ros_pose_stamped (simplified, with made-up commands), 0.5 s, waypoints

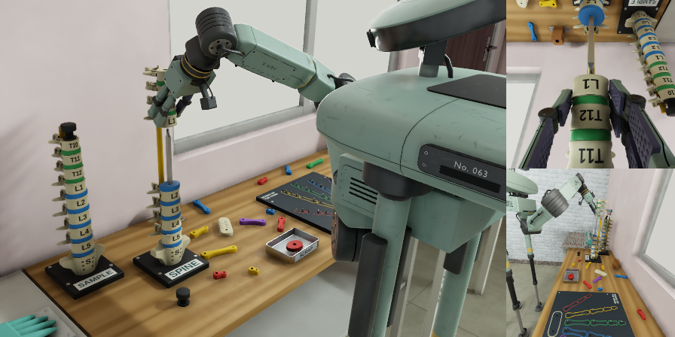R 681 121 403, 64 4 -76, -8 100 0, 45. Base. Camera -213 674 720, 68 -62 -39, -66 -75 3
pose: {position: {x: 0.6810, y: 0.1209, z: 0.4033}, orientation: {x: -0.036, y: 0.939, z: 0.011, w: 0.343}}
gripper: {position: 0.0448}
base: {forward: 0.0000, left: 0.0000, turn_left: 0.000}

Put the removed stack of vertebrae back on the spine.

pose: {position: {x: 0.6811, y: 0.1206, z: 0.3160}, orientation: {x: -0.036, y: 0.938, z: 0.011, w: 0.343}}
gripper: {position: 0.0331}
